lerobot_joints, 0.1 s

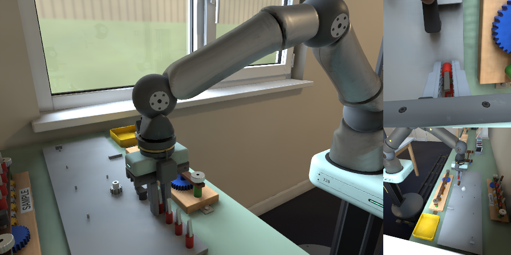R joints -3 47 -16 71 13 64 75, 672 -72 821, 0 0 -100, -100 0 0, 13. Torso joints 386. Camera 863 333 1143, -52 -79 -33, -84 55 0
{"j1.pos": -2.6, "j2.pos": 46.6, "j3.pos": -16.0, "j4.pos": 71.4, "j5.pos": 13.0, "j6.pos": 63.7, "j7.pos": 75.4, "grip.pos": 12, "t1.pos": 385.6}

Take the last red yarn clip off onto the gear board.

{"j1.pos": -2.6, "j2.pos": 46.5, "j3.pos": -16.0, "j4.pos": 71.4, "j5.pos": 13.0, "j6.pos": 63.7, "j7.pos": 75.4, "grip.pos": 25, "t1.pos": 385.5}
